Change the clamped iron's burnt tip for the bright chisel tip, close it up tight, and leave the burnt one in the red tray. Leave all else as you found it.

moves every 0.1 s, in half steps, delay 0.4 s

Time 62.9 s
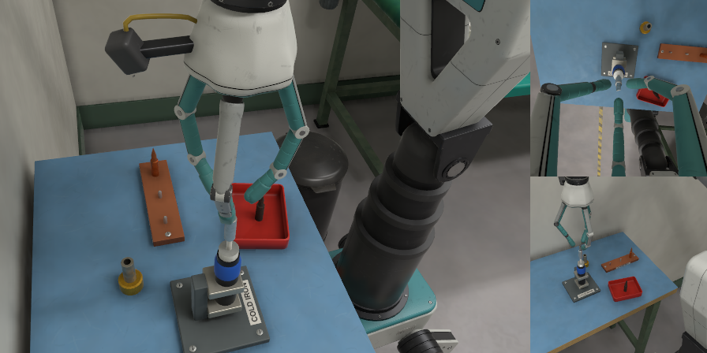C546 R501586326500600500514500599027t500480699i517510700m483510699e470528412

R401592528500524502500e471554548
R411612526500524502500e473560545
R428624520500520502500
R447630515500514500500
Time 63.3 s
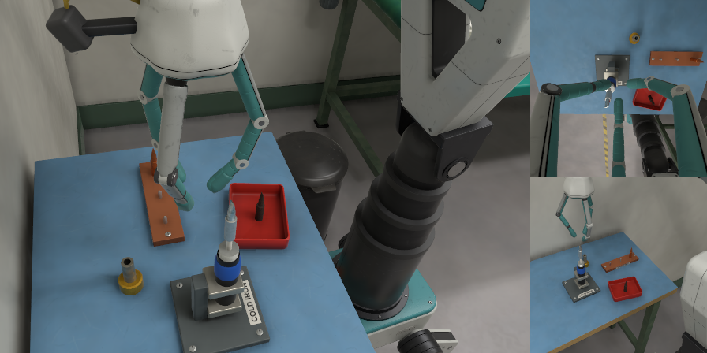C546 R490587329500600500524500597027t500480699i517510700m483510699e468528416

R466620509500508500500
R481600505
R494570501500502502500
R500538500
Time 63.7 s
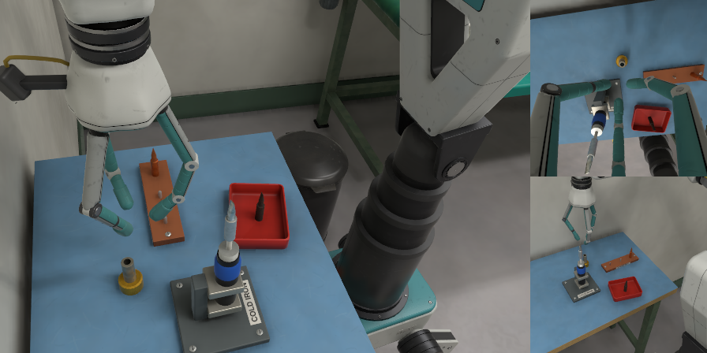C546 R475606333500600500536500593027t500480699i517510700m483510699e464538424

hold
R502504500
hold
hold
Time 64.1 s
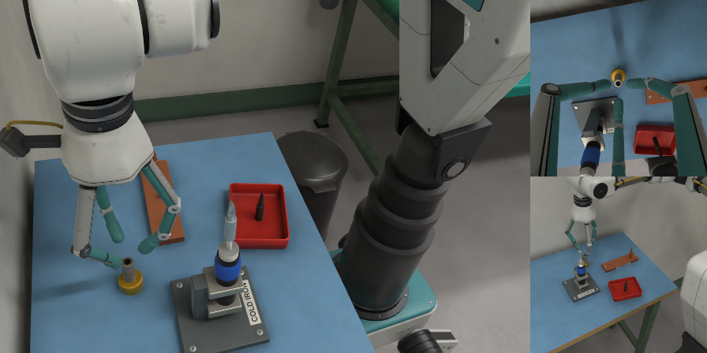C546 R471622334500600500538500592027t500480699i517510700m483510699e462548426

R502518498e500504500
R503538496
R503552496
R502552498
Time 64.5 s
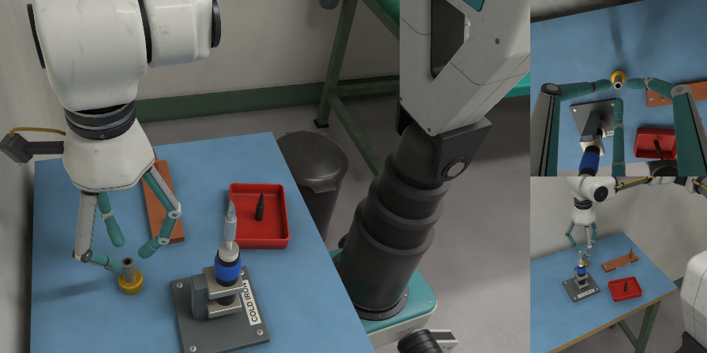C546 R471623334500600500538500592027t500480699i517510700m483510699e462550426

R502536498
hold
hold
hold
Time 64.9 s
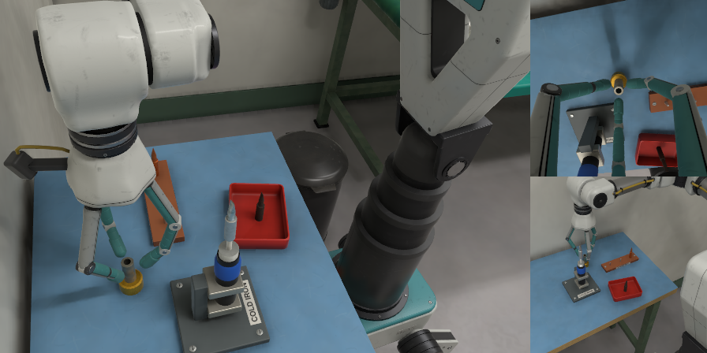C546 R471630334500600500538500592027t500480699i517510700m483510699e462551425

R502498500
hold
hold
Rt500502500i497498499m502499500
Rt500504500i495497499m504498500
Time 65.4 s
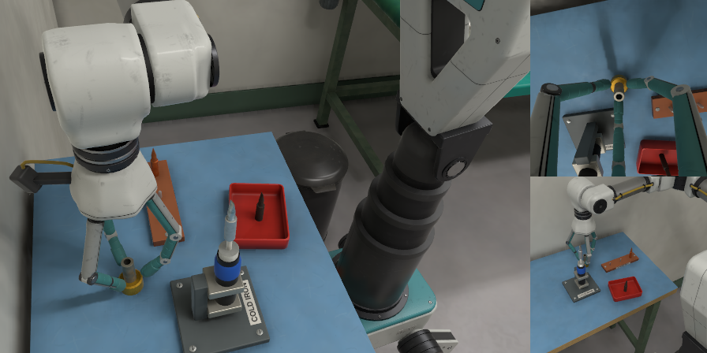C546 R471633334500600500538500592027t500480699i517510700m483510699e462554425

Ri495497500
Rt500504500i496498500m504498500
Rt500504500i496498500m504498500
Ri496498500m504498500
Rt500504500i496498500m504498500
Rt500501500i498499499m502499499
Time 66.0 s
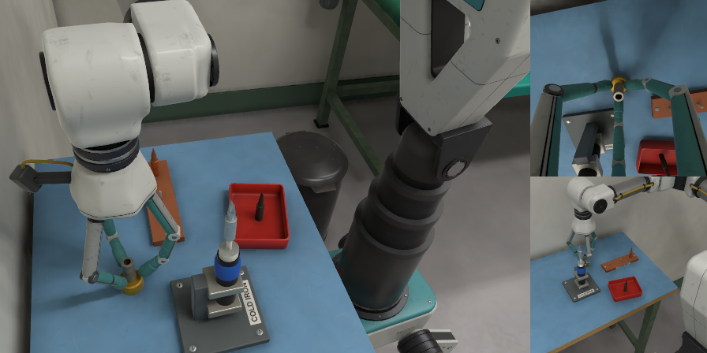C546 R471633334500600500538500592019t500484699i513508699m486508699e462554425

Rt500505498i493496497m507496497
Rt500509497i488493495m512493495
R502494498t500510496i487492494m514492494
R502474498
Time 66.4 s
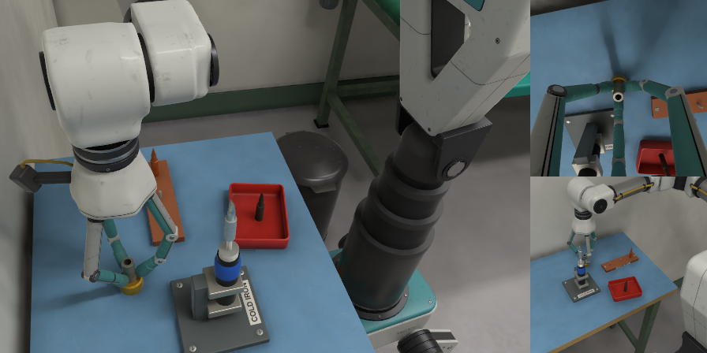C546 R471633334500600500538500592013t500487699i511506700m489507700e462554425

R502448498
R507416497
R510392497
R519372495500496500500e507434495
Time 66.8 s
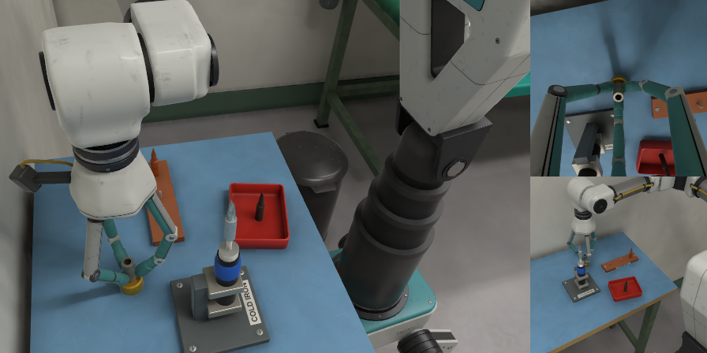C546 R471633334500600500538500592010t500488699i510506699m490506699e462554425

R529362492500494500500e512424490
R540358490500492500500e517420482
R552360487502490500500e522422477
R565366483502486500500e525430469
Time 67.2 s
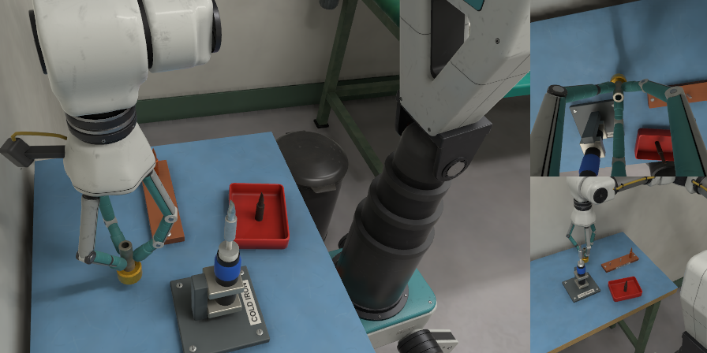C546 R472622334500600500538500592010t500488698i510506699m490506699e462549425

R578374481502484500500e527434466
R588386476500482500500e530438460
R595400475500480500500
R592424477500480500500
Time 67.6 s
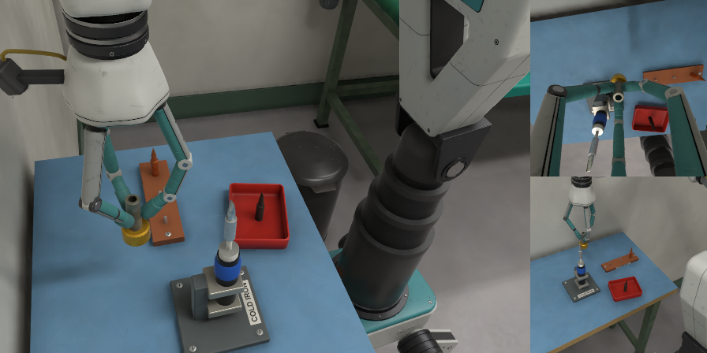C546 R477599333500600500535500594010t500488698i510506699m490506699e464536423

R582452480500482498500
R559484484502488498500
R538506489
R521510495500496500500
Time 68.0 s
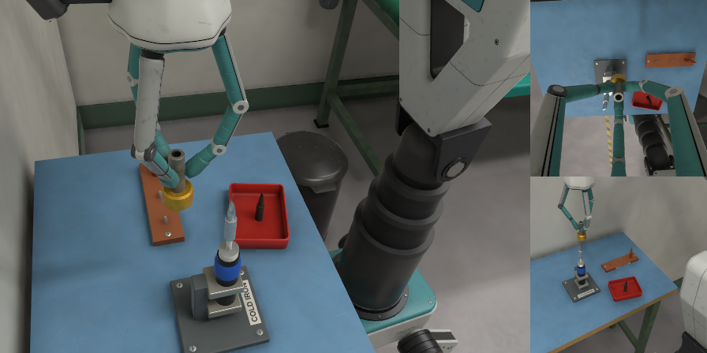C546 R490580329499600500525500597010t500488698i510506699m490506699e470524417

hold
hold
hold
R502516498e497504504
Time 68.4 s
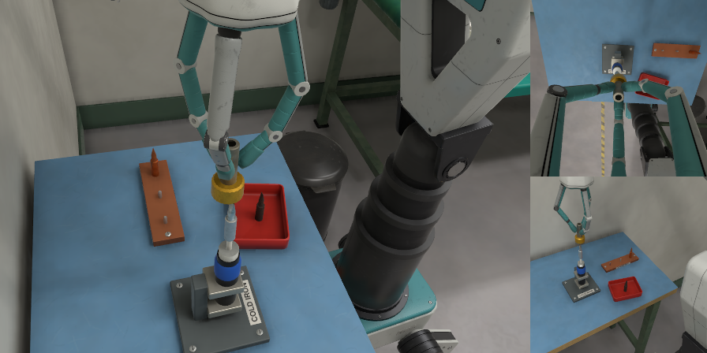C546 R501575327500600500517500599010t500488698i510506699m490506699e473521411

R500532498
R500546500
R502548498
R504544499
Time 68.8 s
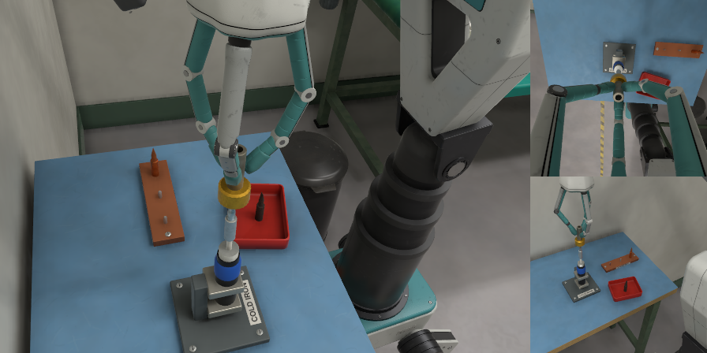C546 R502576327500600500516500599010t500488698i510506699m490506699e473522411

R504536499
R502522498
hold
hold
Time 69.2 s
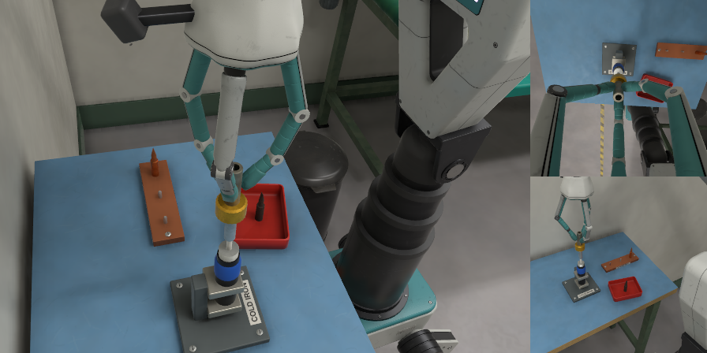C546 R502583326500600500516500599010t500488698i510506699m490506699e471525411

hold
hold
R502512500
R502526498
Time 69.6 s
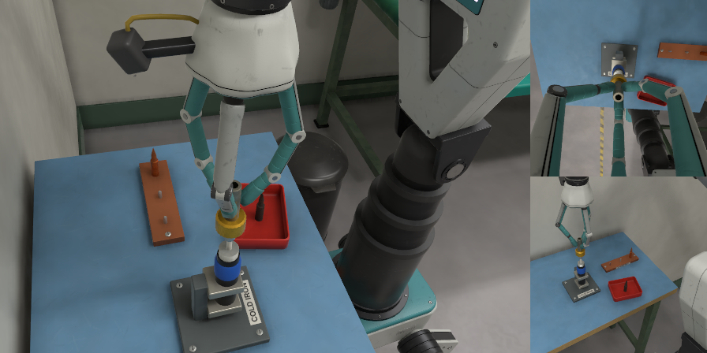C546 R502587326500600500516500599010t500488698i510506699m490506699e470527411

R502538498
R502538498
R502536498e493518505
R504532501
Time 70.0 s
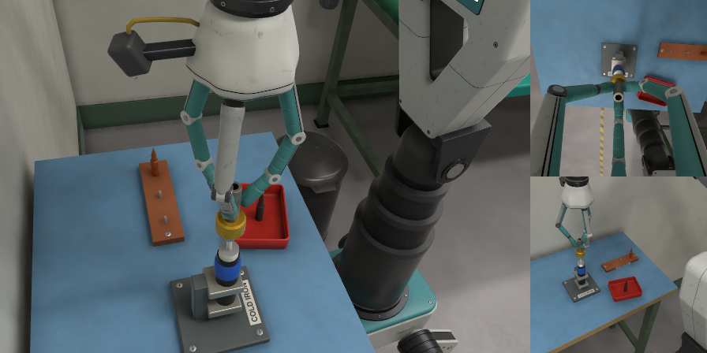C546 R502589326500600500516500599010t500488698i510506699m490506699e470528411

R502528500
R502526500
R500516498
hold
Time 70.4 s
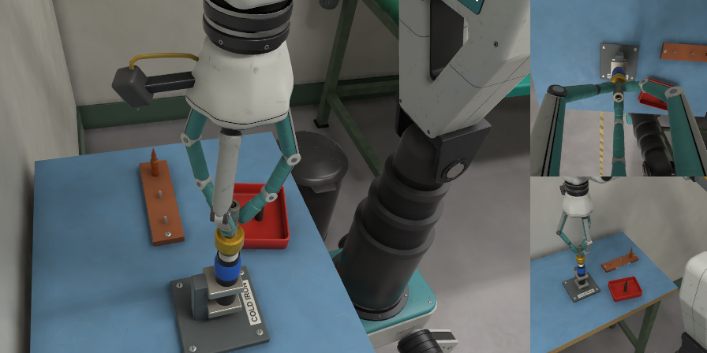C546 R502595326500600500516500599010t500488698i510506699m490506699e469531411

hold
hold
Rt500504499i494496498m506496498
Rt500500501i500500501m500500501
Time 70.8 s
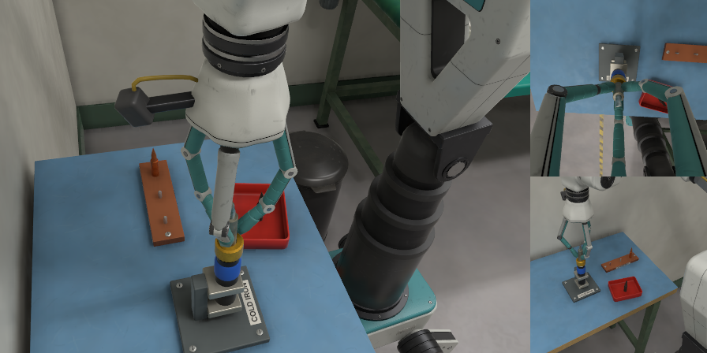C546 R502599326500600500516500599010t500488698i509506699m490506699e469533412

Rt500499500i501500500m499501500
Rt500499500i501501500m499501500
Rt500498499i502501499m498501499
R504500499t500497500i502501500
Rt500491500i508505500m492505500
Rt500490501i509505501m491505501
Ri508505500
Ri504502500m496502500
hold
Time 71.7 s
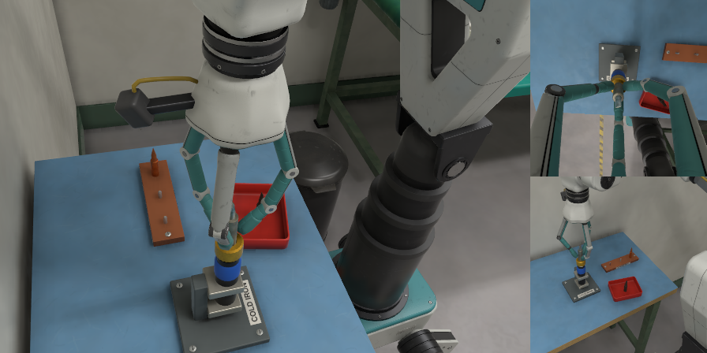C546 R502599326500600500516500599016t500485699i512507699m488507699e469534412

hold
R502506498500484500500
R502518498500454500500
R504530499500430500500e492532501
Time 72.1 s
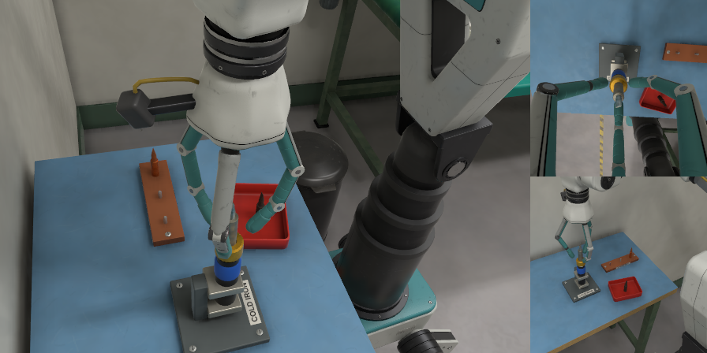C546 R502599326500600500516500599037t500475699i521513699m479513700e469534411

R504534499500420500500
R504528501500432500500
R504516501500458500500
hold
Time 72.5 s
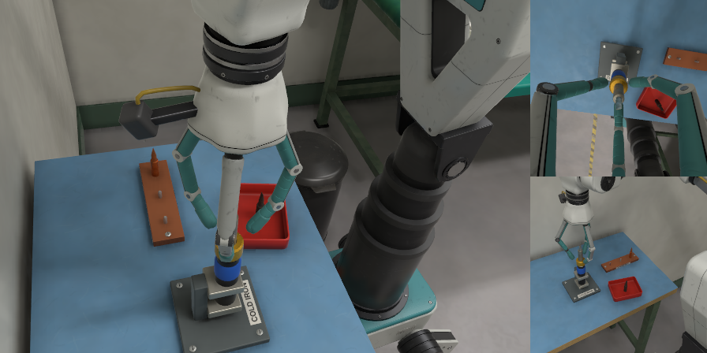C546 R502601326500600500502500600037t500475699i521512699m478513699e468535411

hold
hold
hold
Rt500503500i498499500m502499500
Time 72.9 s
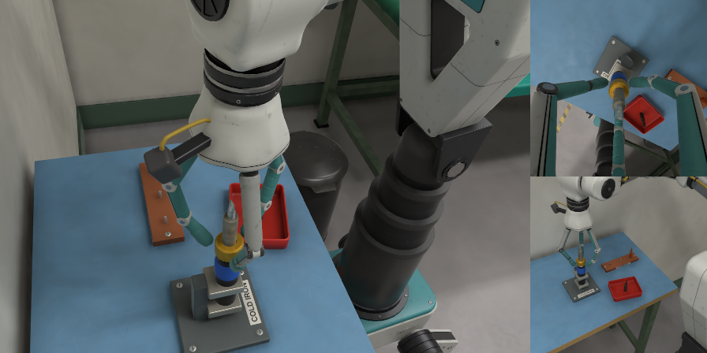C546 R502605326500600500468500595037t500475699i521512699m478513699e467540411

R502498498t500505500i496498500m504498500
Rt500505500
R502498498500504500500t500505500i496498500m504497500
R502498498500506500500t500501500i499499500m501499500
R502500498500510500500t500506498i492495498m507496498
R502500500502518500500t500510496i487492495m512493495
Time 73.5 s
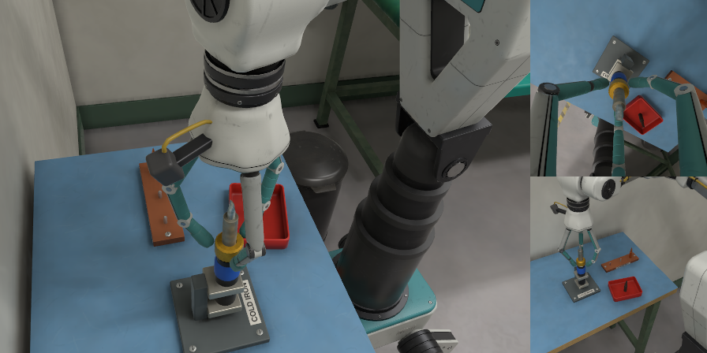C546 R502606326500600500466500594033t500478699i520512699m480512699e467540411

R502500500502530500500t500513495i483490493m516491494
R502500500500550502500
R502500498500570502500i484492494m514491495e501484504
R502498500500598502500
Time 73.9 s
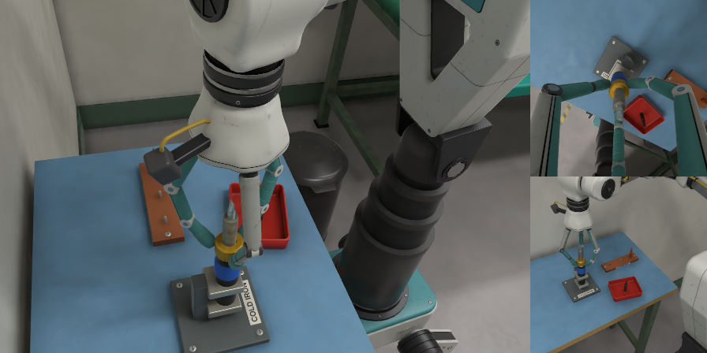C546 R502606326500600500469500595028t500480700i518510700m483510699e467540411

R502498500500624500500
R502498498500642500500e506472503
R502498500500650500500
R502498500500652500500e508466503
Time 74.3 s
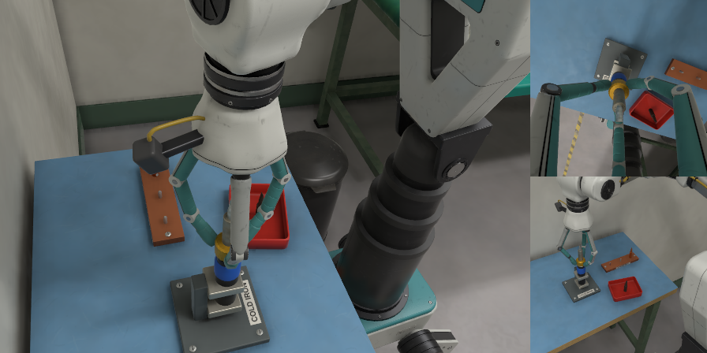C546 R502606326500600500494500600025t500481698i517509699m484510699e468539411

R504500501500652500500t500514496i482490494m517490494
R504498501500652500500t500512497i484492495m514491495e510464503
R504498501500652500500t500513496i483491494m516491494
R504498499500652500500i484491494e512458502
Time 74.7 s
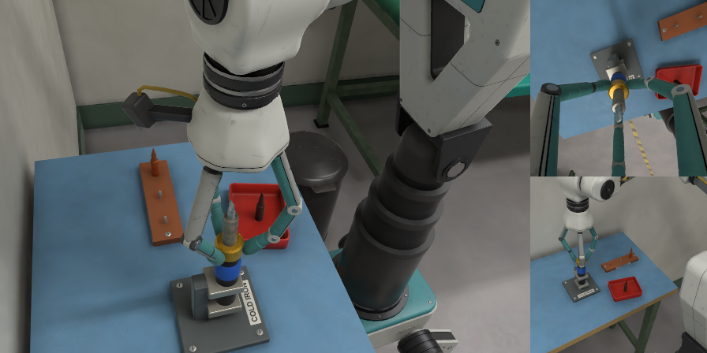C546 R502606326500600500563500577025t500481698i517510699m484509699e468534412

R504500499500654500500i485491495m515492495
R502500498500654500500t500515496i483490494m517490494
R504498499500654500500t500512497i485492495m515491495e516460500
R504498499500652500500
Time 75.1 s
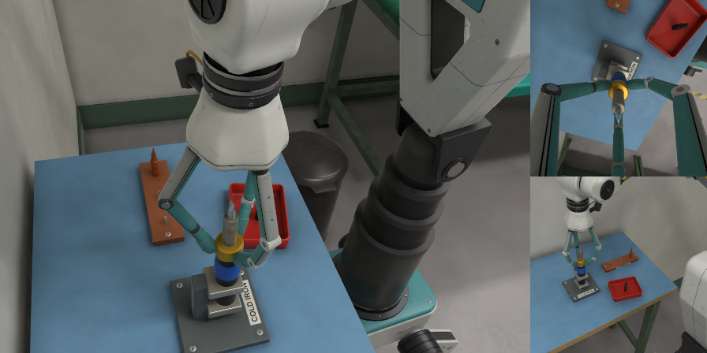C546 R502606326500600500600500502025t500481699i516510699m483509699e470528412

R504500499500652500500t500513496i484491494m516490494e522452499
R504500499500652500500t500512496i485491494m515491494
R502500498500652500500t500513496i484491494m516491494e529448496
R502498498500652500500
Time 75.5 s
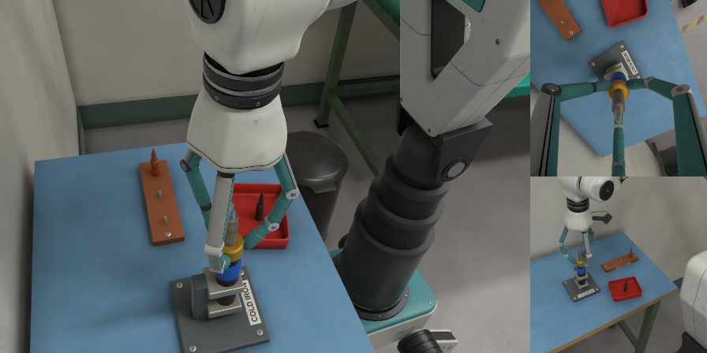C546 R502606326500600500565500424025t500481699i516510699m484509699e472522412

R502498498500652500500t500515496i481489493m519489493
R502500498500654500500t500513496i484490494m516491494e535450493
R502500498500654500500t500512496i485491494m515491494
R504498499500652500500m515491495e546444490
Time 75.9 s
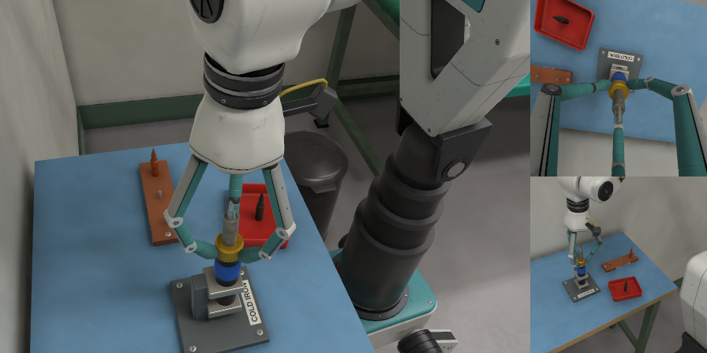C546 R502606326500600500484500401025t500481699i516510699m483509699e476513412

R502498498500652500500t500512497
R502500498500652502500e555444484
R502500498500646502500
R502498498500604502500
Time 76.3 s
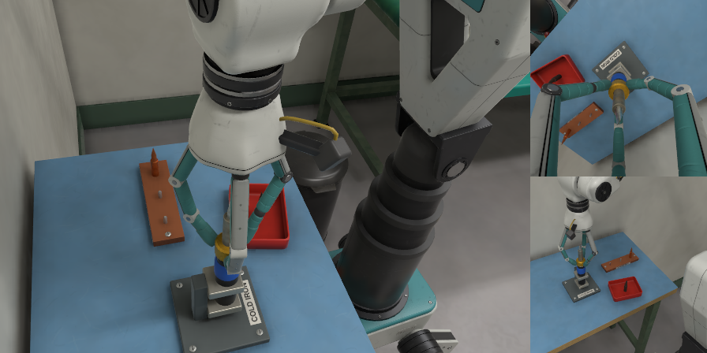C546 R502606326500600500414500449025t500482699i516510699m484510699e482504411

R502500500500558500500
hold
hold
Rt500512496i482490494m515489494
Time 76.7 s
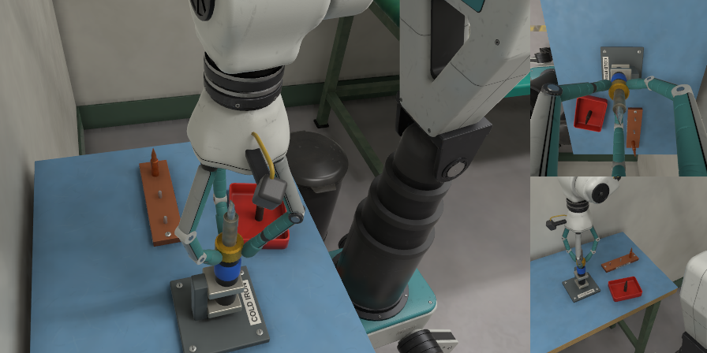C546 R502606326500600500405500532025t500482699i517510699m484510699e491495409

Rt500511496i483491494m514490494
R502498498500496500500t500506498i492496497m507495497
R502498498500492500500t500500501i501500500m500501500
R502496498500464500500t500499500m499501500e488512502
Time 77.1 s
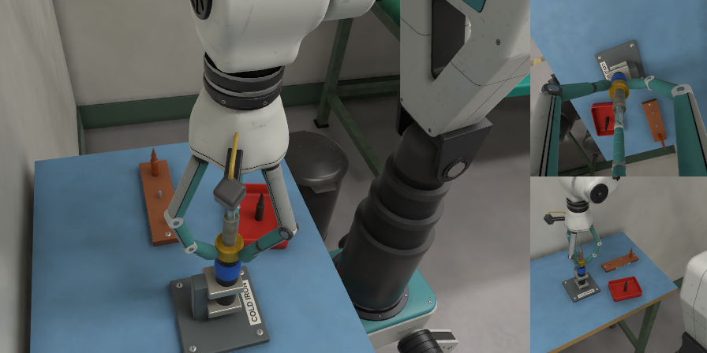C546 R502606326500600500416500555025t500482699i517510699m484510699e494493408

R502498498500420500500t500499500i501500500m499501500
R502498498500382500500t500498499i502501500m499501500e452546511
R502498500500360500500t500497500i502501500m498502500
R502498500500352500500i503501500m498502500e446560512
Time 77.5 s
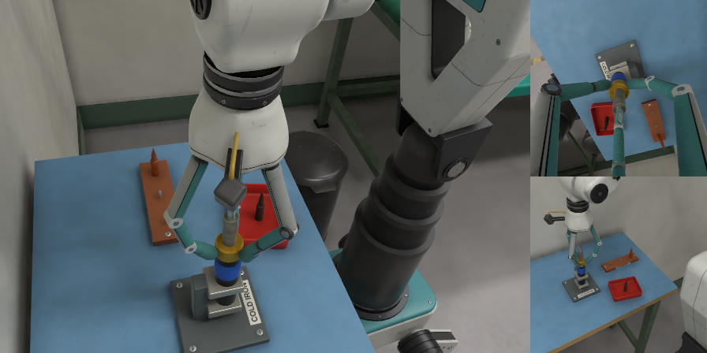C546 R502606326500600500415500553026t500481699i517510699m483510699e493493408

R502498498500350500500t500497500i502501500
R502498498500348500500t500498500m498500500e456558508
R502498498500348500500
R502498500500348500500t500499501m499500501e465554505
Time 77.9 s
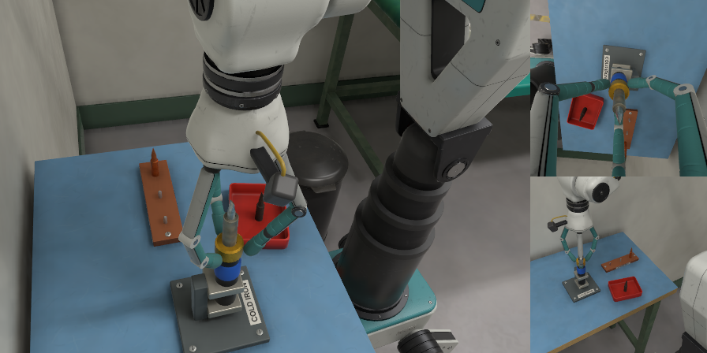C546 R502606326500600500400500500031t500478699i520511699m481511699e487499410

R504498499500348500500
R502498498500348500500e471552502
R502500498500348500500
R502500498500348500500e478548499
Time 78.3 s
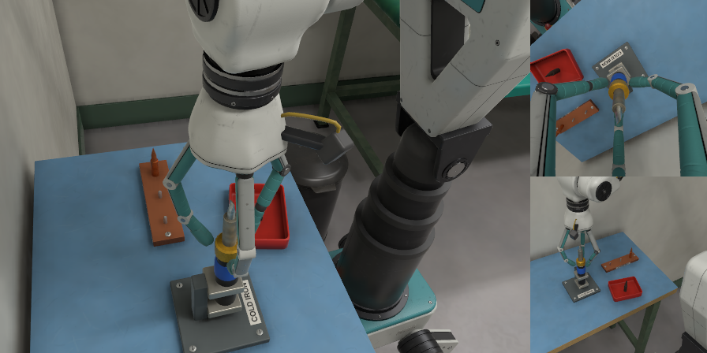C546 R502606326500600500435500424036t500476699i522512699m479512699e479508412

R502500498500348500500
R502498500500350502500
R504498501500350500500e484542500
R502498498500348500500
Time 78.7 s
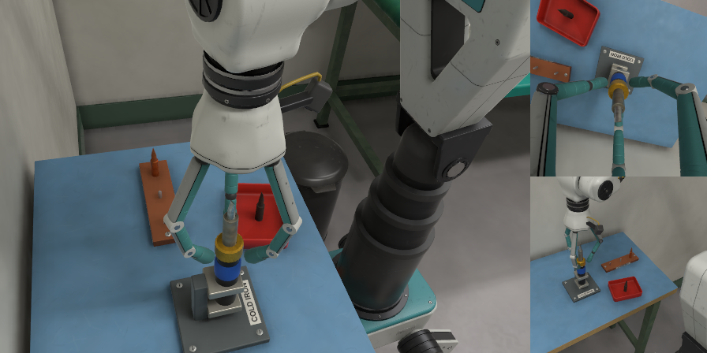C546 R502606326500600500516500401037t500475700i522512699m478513700e474517412

R502498498500348500500
R502498498500348500500e488540498
R502498498500348502500
R504500499500348502500
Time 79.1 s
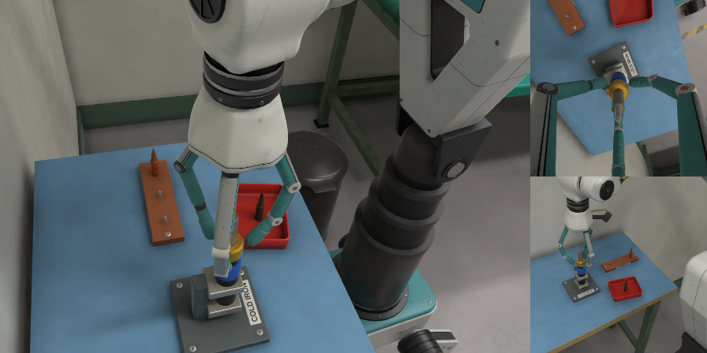C546 R502606326500600500586500448037t500475700i522512699m478513700e471525412

R504500499500348500500e492534497
R502500498500348500500
R502498500500348500500
R502498500500348500500e494530497
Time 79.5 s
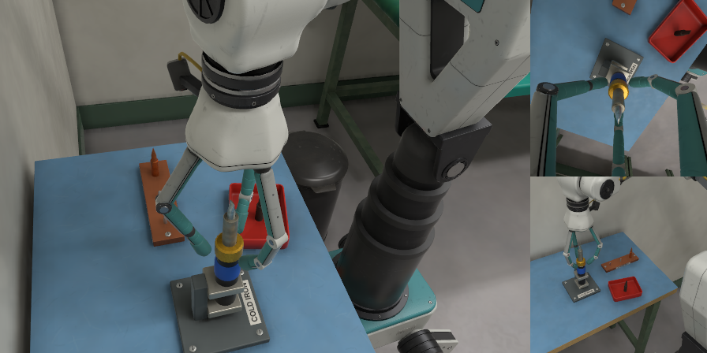C546 R502606326500600500595500532037t500475700i522512699m478513700e469531412

R502498500500350500500
R502498498500374500500
R502498498500420500500
hold
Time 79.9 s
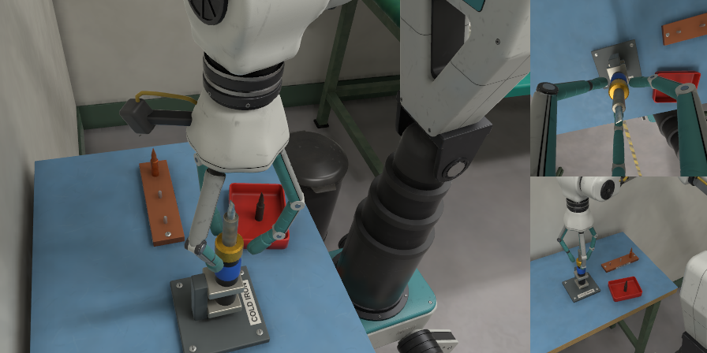C546 R502606326500600500536500593037t500475700i522512699m478513700e468537411

hold
hold
hold
R504498499500502502500t500503500i498499501m503498500
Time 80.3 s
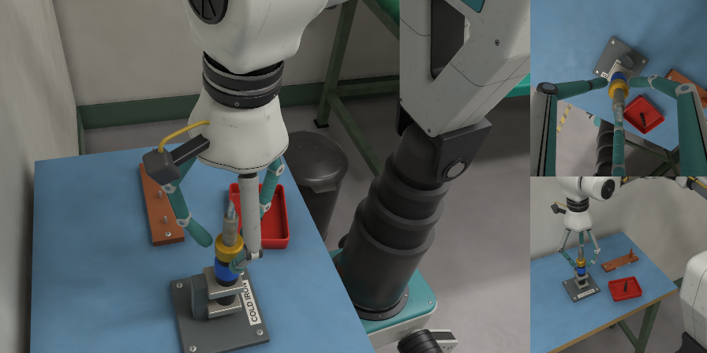C546 R502606326500600500465500594037t500475700i522512699m478513700e467541411

R504498499500504502500t500506500i497498501m505497500
R504498499500510502500i496498501m505497500
R502498500500518500500t500505500i495497500m504498500
R502498500500534500500t500505498i492496497m507496497e499492506
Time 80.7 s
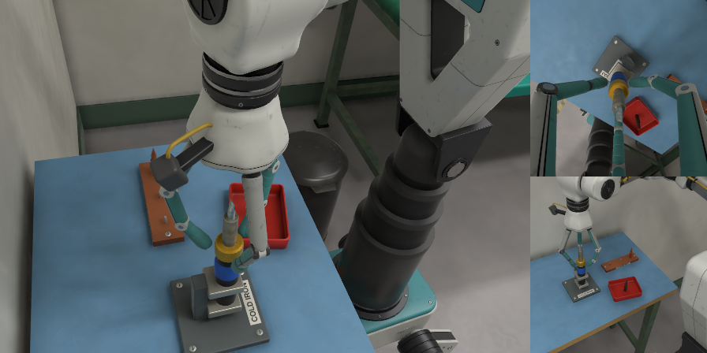C546 R502606326500600500460500592037t500475700i522512699m478513700e467541411

R502498500500556500500t500512496i484491494m516490494
R502498498500586500500t500519493i476487490m524486490
R502498498500614500500t500520493i476487490m523486490e504478503
R502498498500632500500
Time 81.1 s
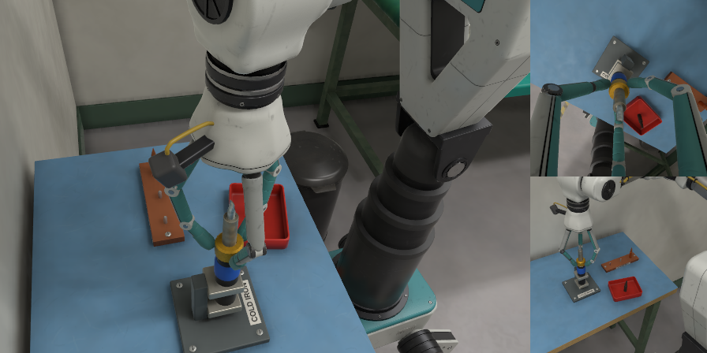C546 R502606326500600500467500594028t500480700i519510700m483510700e467541411

R502498500500640500500m522485490
R502498500500644500500t500518494i476488490e505470505
R502498500500644500500
R504496501500644500500
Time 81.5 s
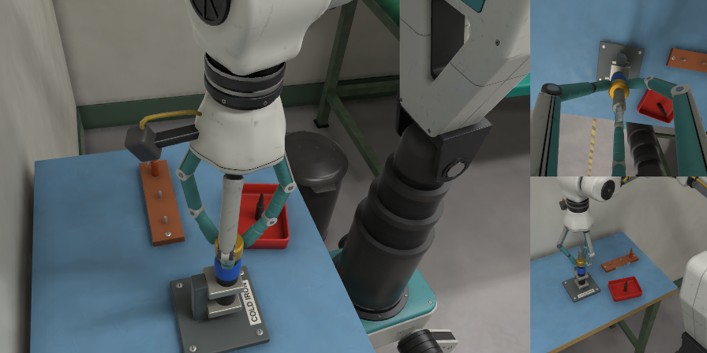C546 R502606326500600500516500599025t500481699i517509699m485510699e468539411

R504498501500644502500e507466505
R504498501500644500500
R504498501500644500500
R504496499500644500500i478487491m524487490e512462500
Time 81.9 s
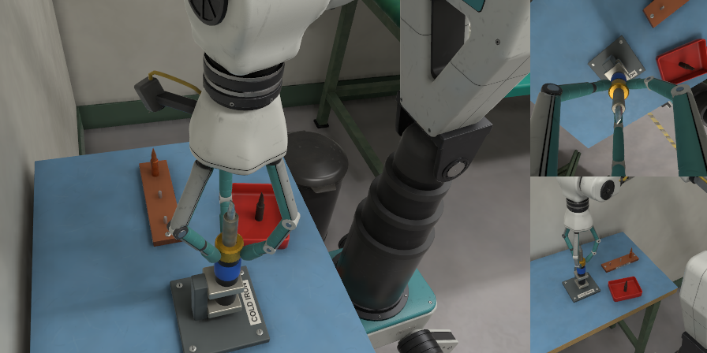C546 R502606326500600500583500556025t500481699i517510699m484509699e468534412

R504498501500644500500
R504496499500646500500e516458498
R504498501500646500500
R504498501500644500500e518458499
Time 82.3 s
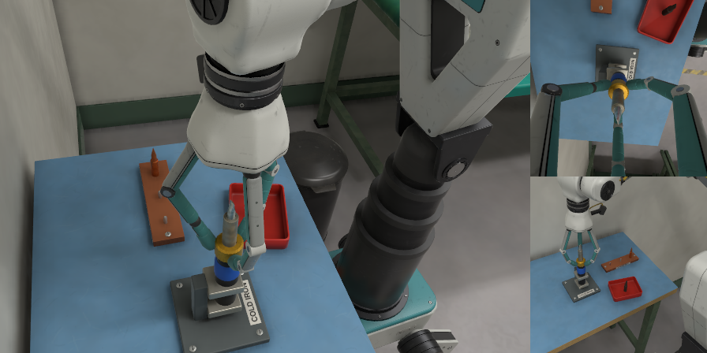C546 R502606326500600500597500477025t500481699i516510699m483508699e470528412

R504498499500644500500
R504498499500644500500e523456495
R504498499500644500500
R504496499500644500500e526452500
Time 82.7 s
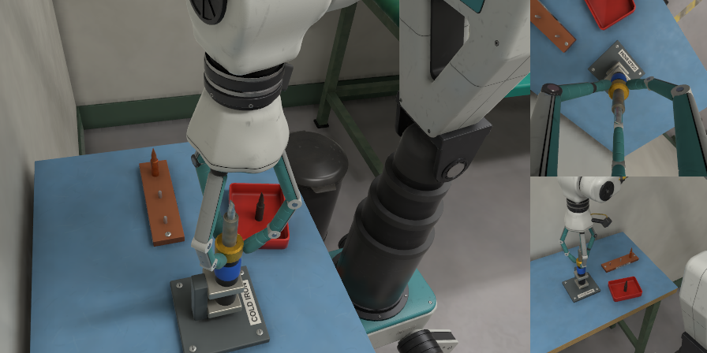C546 R502606326500600500549500413025t500482699i516510699m484509699e472522412

R504498499500644500500i478486491m524485490
R504498499500644500500e533450495
R504498499500644500500
R504498499500644502500e542446492
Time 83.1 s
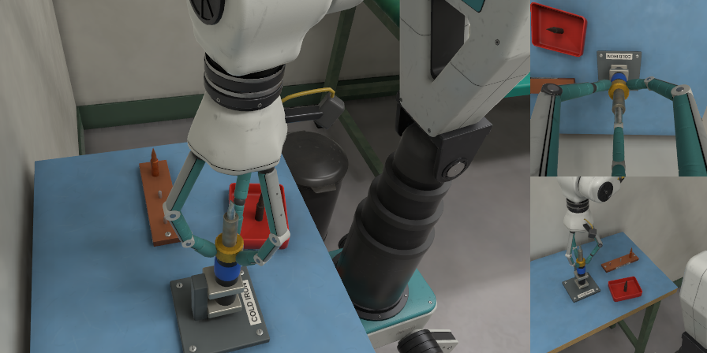C546 R502606326500600500469500405025t500482699i516510699m484509699e476514412

R504498499500644502500
R504498499498644502500e548446491
R502498498498636500500
R502496498498598500500e538464491
